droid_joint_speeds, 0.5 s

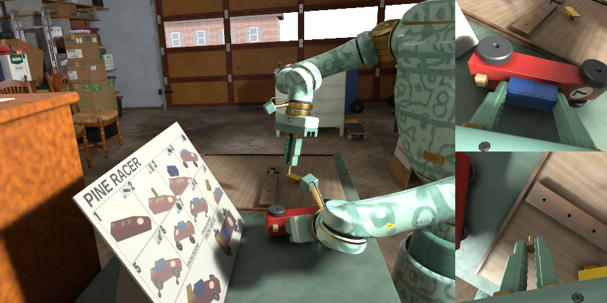R joints 74 42 -73 117 97 -109 -87, 477 -160 865, 21 5 -98, 21 -98 -1, 10. L joints 65 16 -67 45 146 -83 106, 554 22 781, -20 -85 -48, -97 23 0, 54. Torso joints 270. Base. Camera 939 605 1175, -34 -89 -30, -93 37 -6

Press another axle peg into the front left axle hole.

[0.23, -0.69, -0.20, -0.47, 0.37, -0.21, 0.15, 1.00, 0.00, 0.00, 0.00, 0.00, 0.00, 0.00, 0.00, 0.60, 0.000, 0.000, 0.000, 0.000]
